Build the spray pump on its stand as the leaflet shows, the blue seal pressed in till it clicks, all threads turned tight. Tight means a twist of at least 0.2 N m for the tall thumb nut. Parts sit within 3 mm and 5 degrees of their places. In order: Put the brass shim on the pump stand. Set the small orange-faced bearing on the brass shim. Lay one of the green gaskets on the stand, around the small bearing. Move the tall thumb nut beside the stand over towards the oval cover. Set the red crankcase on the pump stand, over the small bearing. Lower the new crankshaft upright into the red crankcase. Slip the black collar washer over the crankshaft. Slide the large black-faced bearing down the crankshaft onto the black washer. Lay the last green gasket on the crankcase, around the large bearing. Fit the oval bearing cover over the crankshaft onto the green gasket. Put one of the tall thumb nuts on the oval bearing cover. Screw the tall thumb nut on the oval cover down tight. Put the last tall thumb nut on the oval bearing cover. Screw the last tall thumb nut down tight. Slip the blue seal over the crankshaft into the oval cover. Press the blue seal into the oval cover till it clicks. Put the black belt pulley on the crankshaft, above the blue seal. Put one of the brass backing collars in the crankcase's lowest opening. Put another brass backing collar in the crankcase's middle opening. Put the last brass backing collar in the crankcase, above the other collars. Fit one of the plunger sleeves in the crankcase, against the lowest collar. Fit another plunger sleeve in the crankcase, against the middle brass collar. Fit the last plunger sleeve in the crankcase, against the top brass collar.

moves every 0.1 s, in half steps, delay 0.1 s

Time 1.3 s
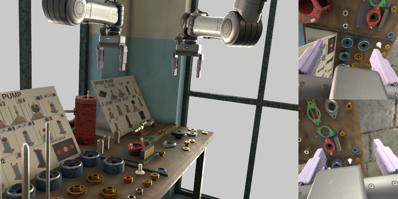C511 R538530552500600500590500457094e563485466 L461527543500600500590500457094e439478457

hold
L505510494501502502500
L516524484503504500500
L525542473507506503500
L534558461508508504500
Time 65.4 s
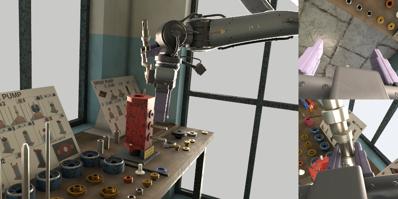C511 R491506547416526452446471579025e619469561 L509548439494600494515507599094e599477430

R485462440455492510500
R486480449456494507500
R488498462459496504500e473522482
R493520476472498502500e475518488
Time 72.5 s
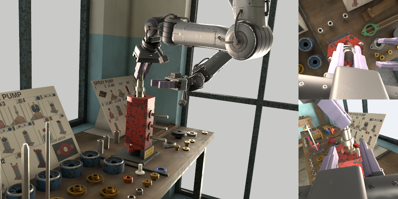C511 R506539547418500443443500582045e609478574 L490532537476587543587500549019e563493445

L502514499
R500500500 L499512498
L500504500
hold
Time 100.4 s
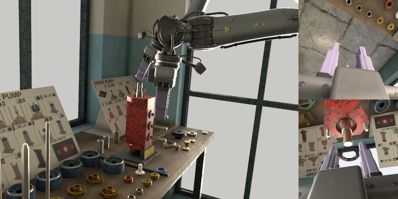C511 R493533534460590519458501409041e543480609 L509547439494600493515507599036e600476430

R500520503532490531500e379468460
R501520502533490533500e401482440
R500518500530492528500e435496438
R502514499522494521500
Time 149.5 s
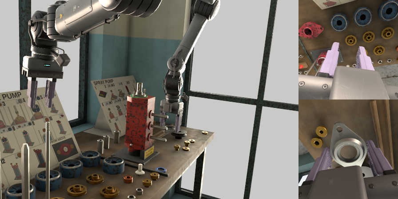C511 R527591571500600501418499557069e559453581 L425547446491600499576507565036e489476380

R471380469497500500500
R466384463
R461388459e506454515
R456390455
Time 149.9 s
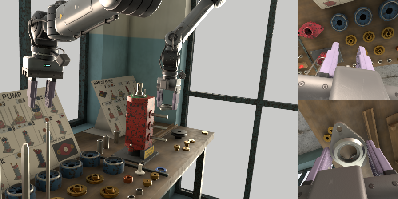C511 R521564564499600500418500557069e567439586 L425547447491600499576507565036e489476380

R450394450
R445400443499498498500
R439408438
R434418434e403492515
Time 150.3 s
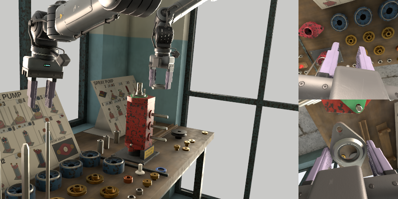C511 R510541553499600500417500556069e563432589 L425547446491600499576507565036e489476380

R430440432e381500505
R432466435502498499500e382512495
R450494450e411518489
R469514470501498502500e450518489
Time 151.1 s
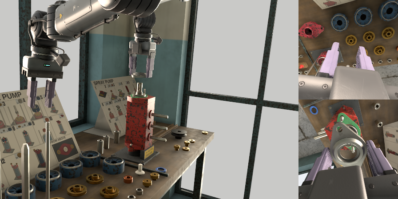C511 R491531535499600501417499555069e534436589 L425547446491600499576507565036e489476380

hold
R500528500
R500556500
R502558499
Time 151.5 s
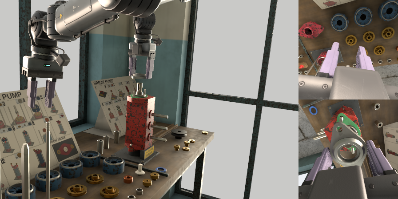C511 R491536535500600501417499555069e534439588 L425547447491600499576507565036e489476380

R500548500
R500538500
R500530500
R498526501
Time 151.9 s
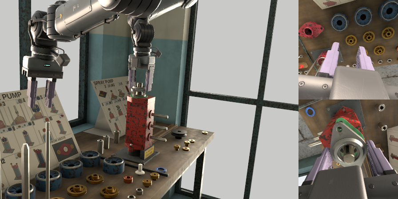C511 R491545535499600501416499555069e535443586 L425547446491600499576507565036e489476380

R500526500
R500516500
hold
hold
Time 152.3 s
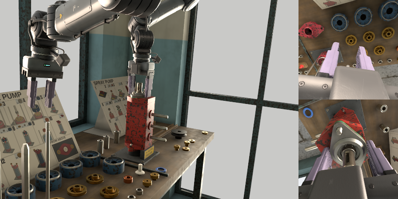C511 R491550535499600501416499555069e535446585 L425547446491600499576507565036e489476380

R500502500500500500511
Re494494502
hold
hold
hold
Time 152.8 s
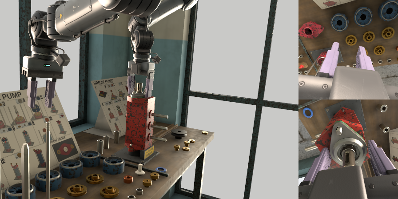C511 R491550535499600501417499555080e534445585 L425547446491600499576507565036e489476380

hold
R500480500
R500448500
R500430503
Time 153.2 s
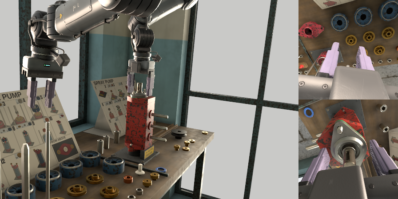C511 R491545535499600501416499555080e534443586 L425547446491600499576507565036e489476380

R502430506498500501500
R515452518495502503460
R538486537492508506460
R560524551490518507460
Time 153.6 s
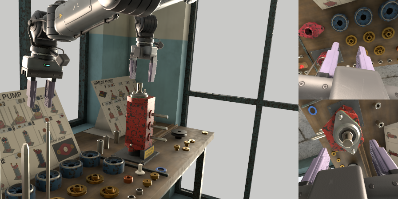C511 R493535538497600498417499556080e539437589 L425547446491600499576507565036e489476380

R574556553492528506500e629490495
R581578548494534502460e604500485
R582588543496538498474e578510479
R579594535498542497500e555518478
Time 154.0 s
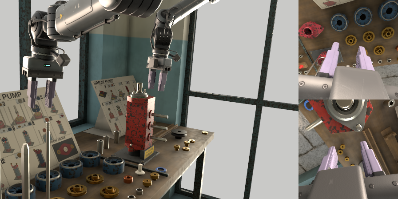C511 R510548549494600494432500573040e564435588 L425547447491600499576507565036e489476380

R575598530500544497500e535526480
R570604526502544496500
R564606521504544495500
R556610514505542494500
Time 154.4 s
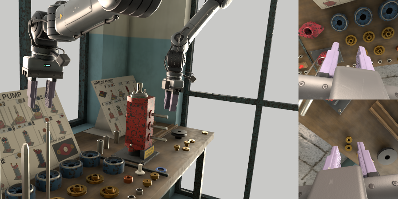C511 R528573556496600496464502593035e572444582 L425547447491600499576507565036e489476380

R548614513505540494500
R533604509504536495500e468564469
R520584503502526496500
R507554503502514499500
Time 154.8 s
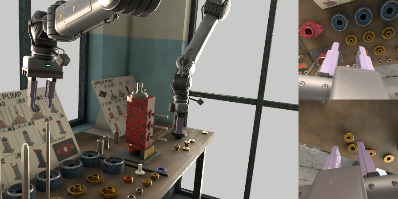C511 R535594558499600500487500599035e568455577 L425547446491600499576507565036e488476380

R503524500502506499500
hold
hold
hold
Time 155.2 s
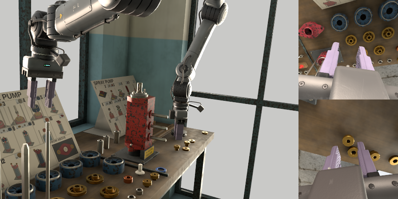C511 R536599558500600500492500600035e565461574 L425547446491600499576507565036e489476380

hold
R500528500
R498556501
R498554497
R499536498
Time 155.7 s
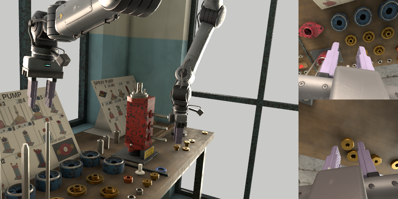C511 R536605558500600500492500600035e562465571 L425547447491600499576507565036e489476380

R501518502
R500506500
hold
R503500500500500500486
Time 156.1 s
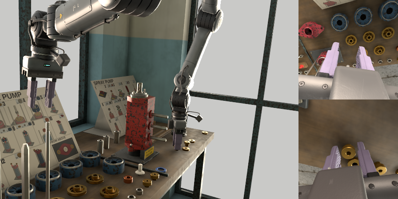C511 R536610558500600500492500600035e559469568 L425547446491600499576507565036e489476380

hold
R500500500
hold
hold
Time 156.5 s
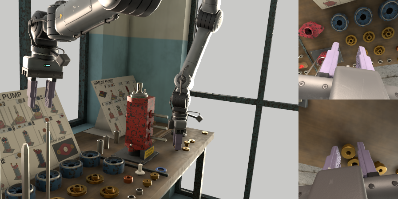C511 R536610558500600500492500600030e560469568 L425547446491600499576507565036e489476380

hold
R500500500500500500492
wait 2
R499458498500492500504e511468529
R496416498499478498500
R492392499498460497500
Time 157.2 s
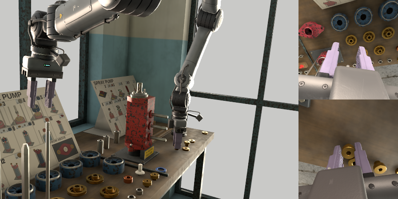C511 R535607557500600500489500599026e560466570 L425547446491600499576508565036e489476380

R485386489497446495500
R477390482497438495500
R473398480497434495500e498440536
R471404476497434495500e488448531
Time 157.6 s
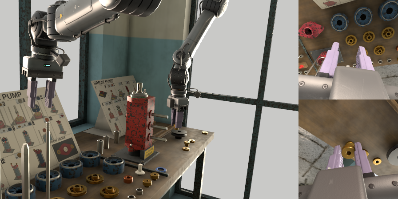C511 R532580555503600499448502586026e566447583 L425547446491600499576507565036e489476380

R468410476497436495500e483458524
R467416477497436495500e476464522
R463420475495434496500e468468520
R460424472495434496500e458474517
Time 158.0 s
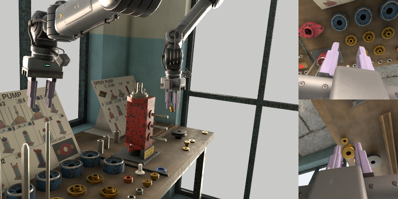C511 R525561549507600499414506551026e561438588 L425547446491600499576507565036e489476380

R460428472496436498500e452476515
R458434471494436499500e440476513
R455438471494436499500e433480508
R453442467494436499500
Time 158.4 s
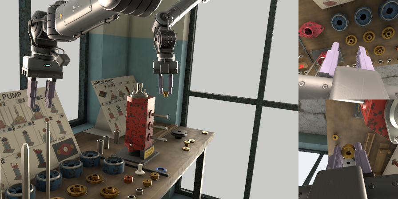C511 R516545543508600499400508503026e549433591 L425547446491600499576507565036e489476380

R451446466494436499500
R449452465496438501500
R443458464494438502500
R441466461492436503500
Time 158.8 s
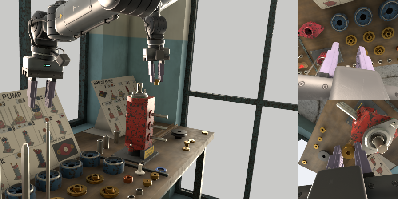C511 R506535537508600500408508461026e537431591 L425547447491600499576507565036e489476380

R438474461495438506500e420484483
R439488462497440507500
R443502464499444508500
R458516476500456510500
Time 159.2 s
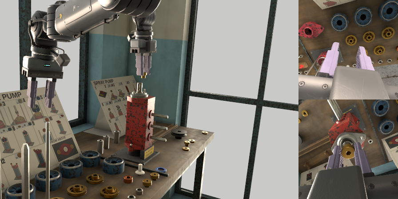C511 R492529528505600499437503423026e519428587 L425547447491600499576507565036e488476380

R475526486499472508500
R489522495499486506500
R499514498
R500506500
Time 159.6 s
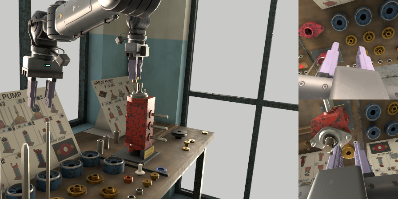C511 R486533524500600500457499410026e515431585 L425547446491600499576507565036e489476380

hold
hold
hold
R501522502
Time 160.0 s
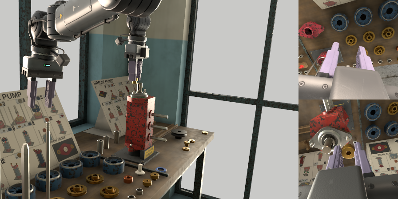C511 R486534524499600500457499410026e515431585 L425547446491600499576507565036e489476380

R503542500502500499500
R503540498
R500526500
R500520503
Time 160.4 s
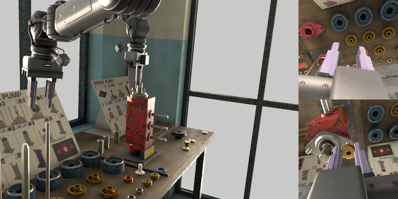C511 R486542524500600500457500410026e515436583 L425547446491600499576507565036e489476380

R501516502
R502510499
hold
hold
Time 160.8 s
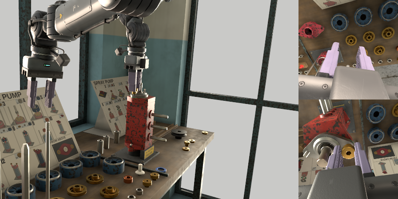C511 R486544525500600500457500410026e515438583 L425547446491600499576507565036e489476380

R500500500500500500490
hold
R500500500500524500500
R500500500500562500500
R500500500500588500500e517518500
R500500500500596500500
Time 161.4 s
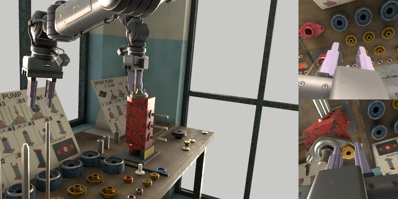C511 R486544525500600500438500421026e517440583 L425547446491600499576507565036e489476380

R500500500500598500500
R500500500500598500500
R500500500500596500500e520518498
R500500500500596500500
